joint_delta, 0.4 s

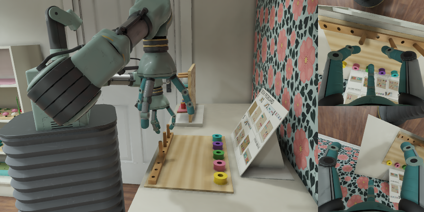R joints 144 77 -106 118 -128 156 104, 304 -411 351, 0 0 -100, 57 82 0, 142, tips 0 -82 147, 71 41 147, -71 41 147. L joints 81 19 -76 120 122 -121 67, 402 5 150, 10 -11 -99, -28 95 -14, 57, tips 0 37 147, 32 -18 146, -32 -18 147. Torso joints 397. Base. Camera 184 -995 530, 20 94 -26, 98 -22 -5

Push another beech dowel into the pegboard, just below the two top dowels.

R498499503502503498505500t500500500i500500500 L512418434424538498523501t500500500i500500500m500501500 B500500500
